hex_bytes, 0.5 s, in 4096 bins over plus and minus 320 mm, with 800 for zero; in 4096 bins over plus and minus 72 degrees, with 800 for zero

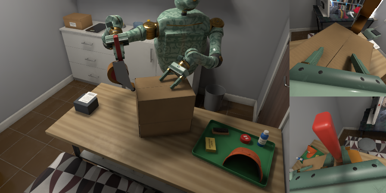R -131 445 928, 17 52 -84, -98 10 -14, 22. L 106 631 974, -71 52 -47, -55 0 83, 88. Base. Camera 919, -1 60 80, 100 2 0

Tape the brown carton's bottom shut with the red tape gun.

716817892800800800FFF800800800800800800337800800800
